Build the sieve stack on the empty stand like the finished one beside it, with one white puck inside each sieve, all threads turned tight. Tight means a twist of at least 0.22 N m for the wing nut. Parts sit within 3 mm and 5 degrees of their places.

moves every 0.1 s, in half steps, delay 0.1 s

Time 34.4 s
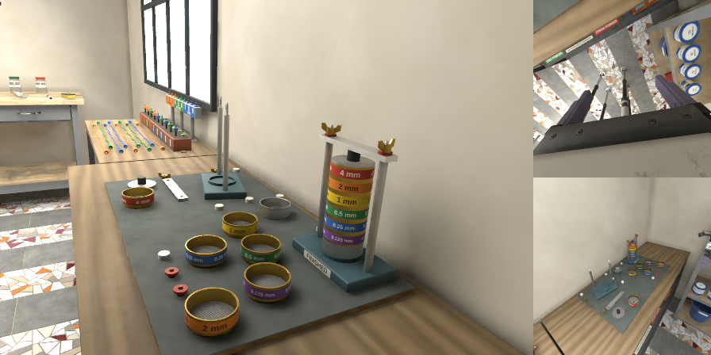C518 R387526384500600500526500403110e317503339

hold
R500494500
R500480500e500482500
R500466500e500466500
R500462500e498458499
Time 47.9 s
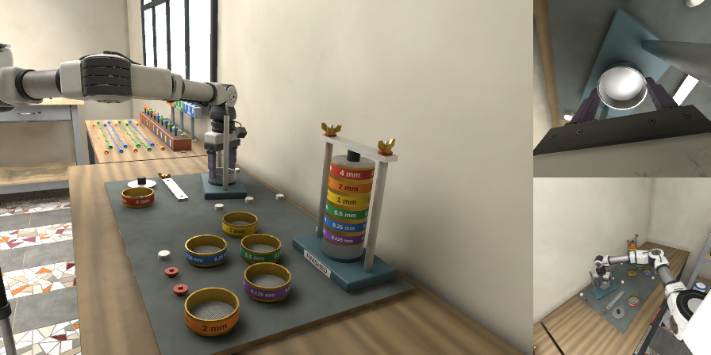C518 R473589522500600500444500417083e421517448

hold
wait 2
R500484500
R500464500
R498432499
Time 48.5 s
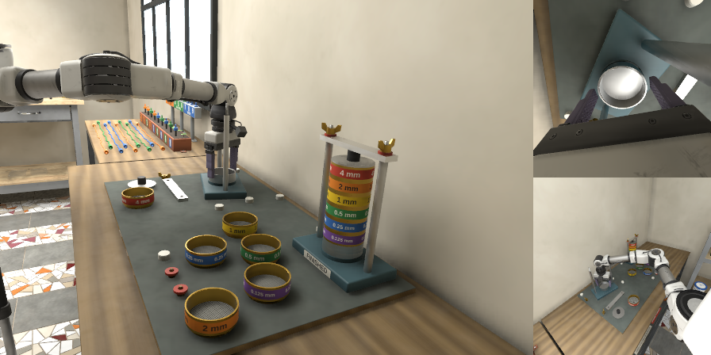C518 R473588522500600500444500417092e421517448

R500410500
R500392500
R500388500
R500386500
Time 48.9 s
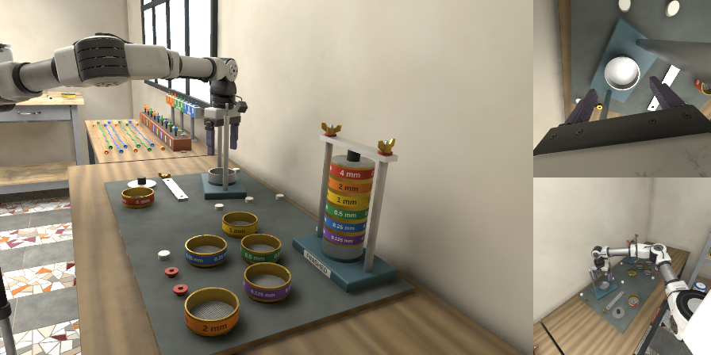C518 R473569522500600500444500417092e419509448

R500388500
R499388502
R499390502
R500400500
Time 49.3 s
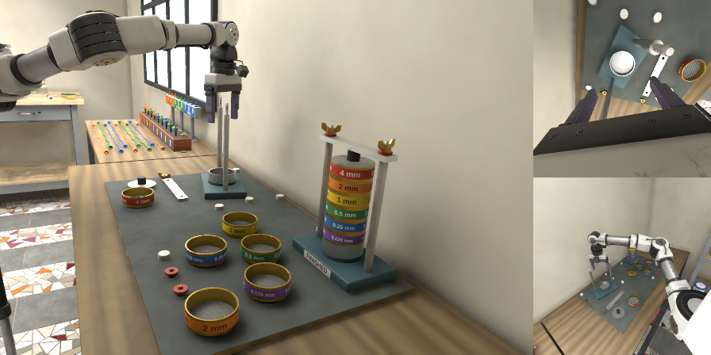C518 R472545522500600500444500417092e417498451

R503418497500500500487
R519454494500502500500
R537490492498504499475
R548522492
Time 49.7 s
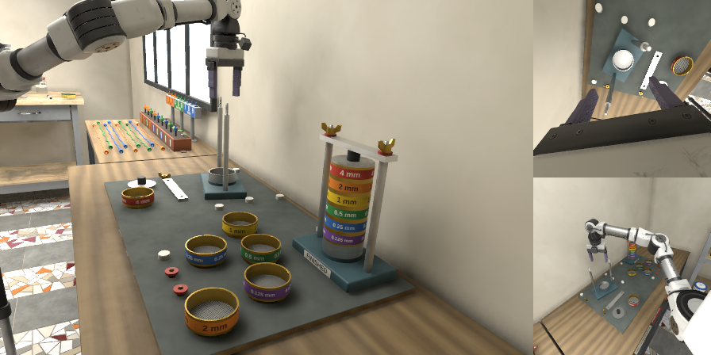C518 R475531521500600501443501418082e415492455

R551540489500504500475
R556560480500506500500
R563574468500508500488
R556582457500508500500
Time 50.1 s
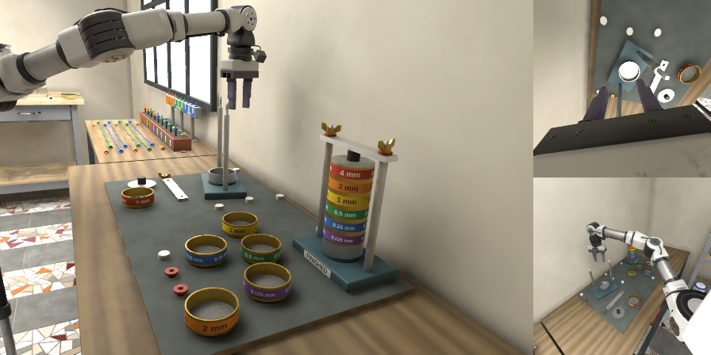C518 R486541518500600500440500420043e418497459

R544584444500508500500
R527584431501508498500
R515586429501506498500
R508592437500508500500
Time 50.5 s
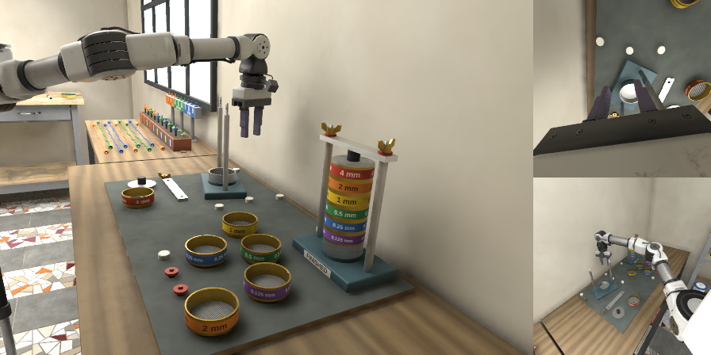C518 R493556508500600500436500423041e421506455

R504598453500508500500
R503604469500508500500
R501600481500506500500e500538483
R501578492500504500500e502528494
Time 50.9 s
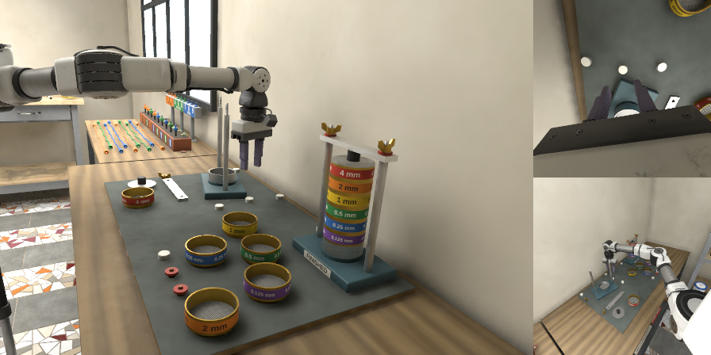C518 R494579497500600500432500427041e420515446

R501550498500504500500e501518498
R500524500e499510497
Re502506501
hold
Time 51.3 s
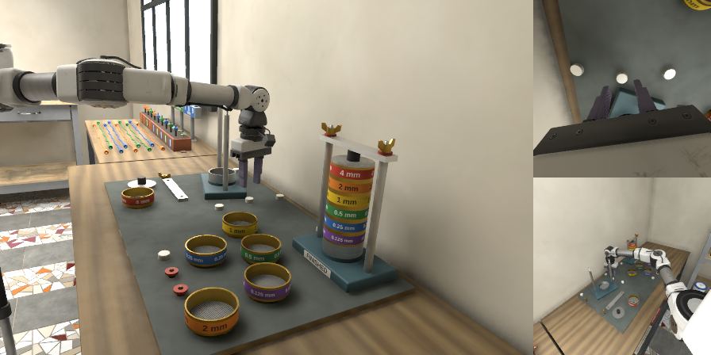C518 R494588496500600500430500429041e420520445

hold
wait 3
R500514500
R500528500
R499542502
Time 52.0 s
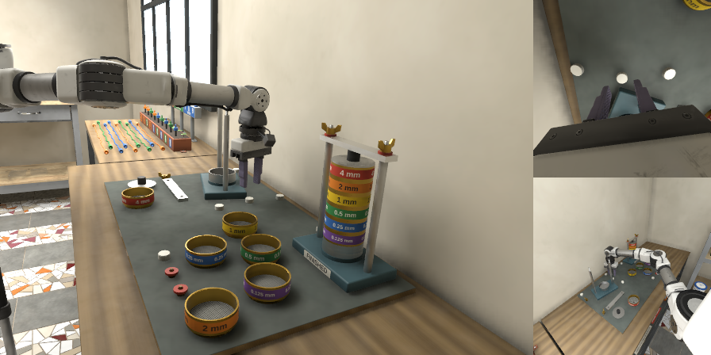C518 R494589496500600500430500429041e420520445

R499546502
R500544500
R500534500
R500518500
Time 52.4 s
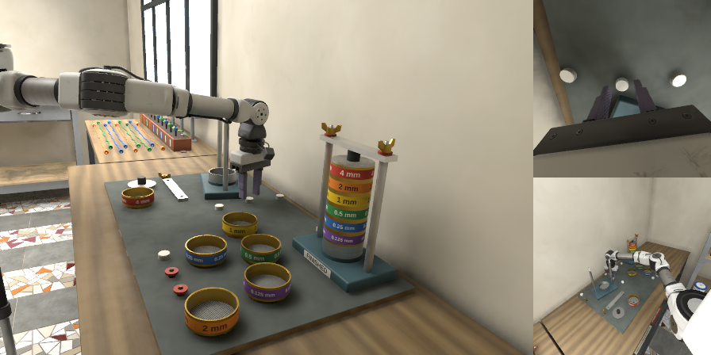C518 R494598496500600500430500429041e421525446

hold
hold
R500500500500500500460
hold
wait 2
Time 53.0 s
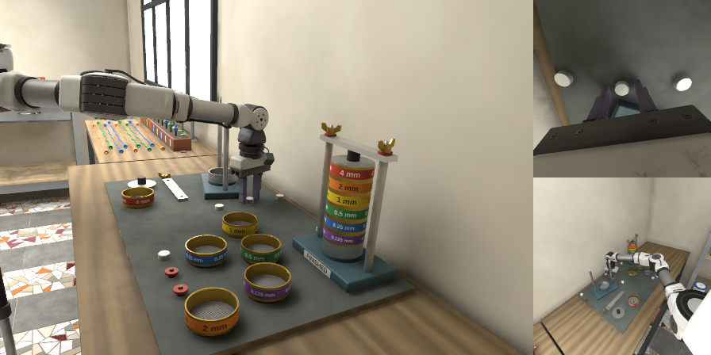C518 R494600496500600500430500429041e421526446

hold
hold
hold
hold
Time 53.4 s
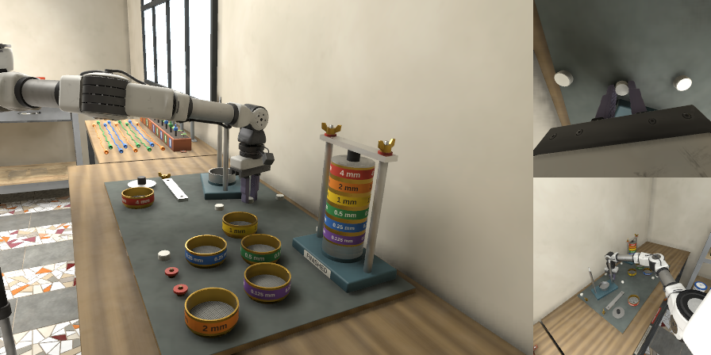C518 R494600496500600500430500428022e421526446

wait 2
R501484498
R505464493
R517444472501496498500
R528438446500494500500
R542454420500492500500
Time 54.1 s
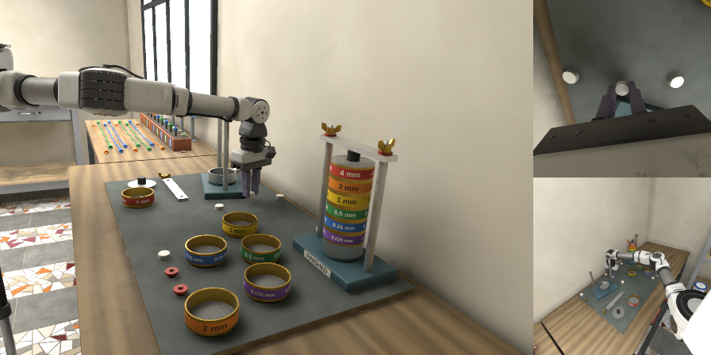C518 R495594494500600500431500428022e420523445

R550478403498490499500
R549496394498488499500
R542500392500488500500
R528500387500488500500
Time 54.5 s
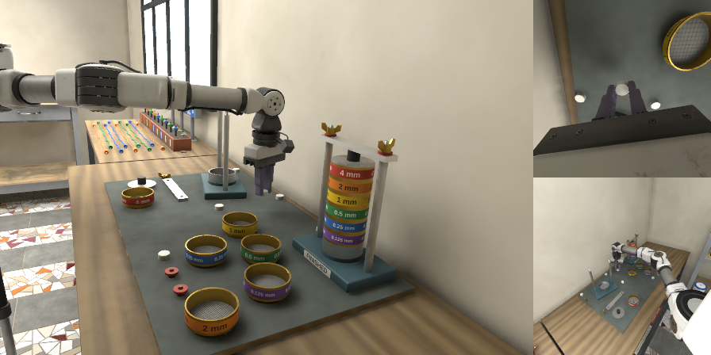C518 R504587476500600500436500423022e420522444

R516500385498488499500
R502500384498490499500
R490500386498490499500
R482500387500490500500
